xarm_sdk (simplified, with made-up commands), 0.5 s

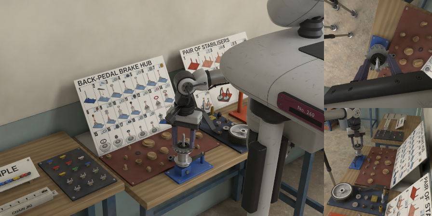R 606 10 125, -1 0 -100, 82 58 0, 49. Camera -442 791 948, 74 -49 -47, -55 -84 1
arm.set_servo_cartesian([605.8, 10.1, 124.8, -179.8, -0.2, 125.2])
arm.set_gripper_position(377)

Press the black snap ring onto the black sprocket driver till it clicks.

arm.set_servo_cartesian([605.7, 10.1, 128.8, -179.8, -0.2, 125.2])
arm.set_gripper_position(282)
